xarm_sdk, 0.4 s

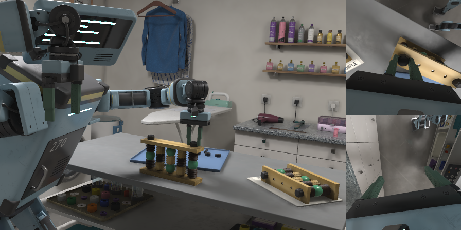R 308 -379 1193, 0 0 -100, 0 100 0, 110. L 517 259 1003, 0 -1 -100, -99 11 0, 29. Base. Camera 754 -1200 1338, -21 96 -15, 97 22 4
right.set_servo_cartesian([307.9, -379.4, 1193.2, 180.0, -0.1, -180.0])
right.set_gripper_position(850)
left.set_servo_cartesian([517.3, 259.0, 1002.9, -180.0, -0.4, -96.3])
left.set_gripper_position(221)
base.move(0.0, 0.0, 0.0)

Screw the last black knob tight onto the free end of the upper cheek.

right.set_servo_cartesian([307.6, -379.2, 1193.3, 180.0, -0.1, -180.0])
left.set_servo_cartesian([517.3, 259.0, 1002.9, -179.6, -0.1, -148.0])
left.set_gripper_position(114)
base.move(0.2, -0.1, 0.0)
